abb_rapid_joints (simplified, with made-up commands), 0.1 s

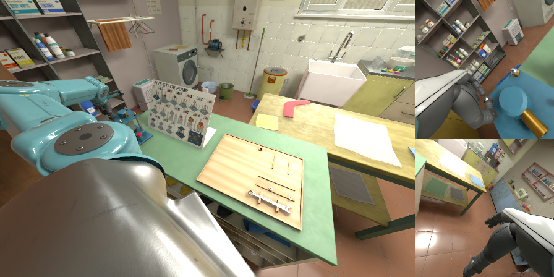R joints 94 102 -82 129 -110 70 -135, 372 -449 1142, -1 0 -100, 97 -24 0, 96, tips 15 -12 123, 21 106 124, 4 106 125. L joints 89 118 -108 65 66 -51 67, 44 859 1020, -1 0 -100, 25 -97 0, 8, tips 21 -30 106, 18 -65 108, 7 -43 74. Torso joints 399. Base. Head 53 45. Camera 91 66 1458, 43 57 -70, 80 -60 0
T_ROB_R: MoveAbsJ [93.8,101.9,-81.6,129.2,-109.9,69.5,-135.1], v10, fine, tool0;
T_ROB_R: g_MoveTo 96.0;
T_ROB_R: Set_thumb [15.0,-12.0,123.1];
T_ROB_R: Set_index [21.2,105.6,124.3];
T_ROB_R: Set_middle [4.0,106.3,125.3];
T_ROB_L: MoveAbsJ [89.1,117.9,-107.7,64.8,66.0,-51.2,66.8], v10, fine, tool0;
T_ROB_L: g_MoveTo 8.4;
T_ROB_L: Set_thumb [21.4,-30.4,106.2];
T_ROB_L: Set_index [17.6,-64.6,107.8];
T_ROB_L: Set_middle [6.6,-43.1,73.7];
Set_torso [398.8];
Set_base [0.0,0.0,0.0];
Set_head [52.8,44.6];

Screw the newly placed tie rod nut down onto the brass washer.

T_ROB_R: MoveAbsJ [93.8,101.4,-81.6,129.0,-110.1,69.7,-134.8], v20, fine, tool0;
T_ROB_L: MoveAbsJ [87.5,118.7,-106.6,70.3,63.3,-53.0,71.9], v300, fine, tool0;
T_ROB_L: g_MoveTo 9.0;
T_ROB_L: Set_thumb [17.1,-29.0,106.3];
T_ROB_L: Set_index [17.9,-63.6,107.7];
T_ROB_L: Set_middle [6.6,-43.7,73.1];
Set_base [-0.1,0.0,0.1];
